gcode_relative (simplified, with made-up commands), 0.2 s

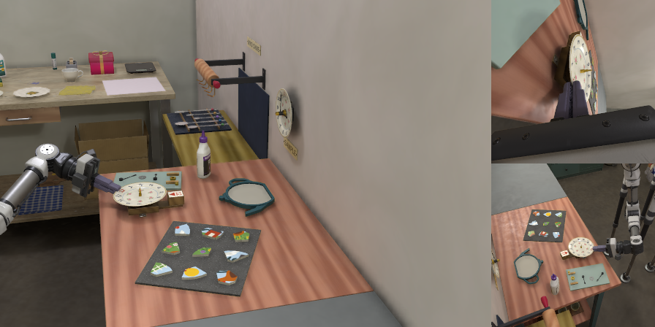R 566 269 46, 80 -51 -31, 25 -17 95, 2. Base. Camera 549 -1207 744, 24 89 -39, 97 -26 1

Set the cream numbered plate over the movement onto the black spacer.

G91 G1 X0.3 Y0.9 Z-0.5 A0.1 B0.3 C0.0 S14.4
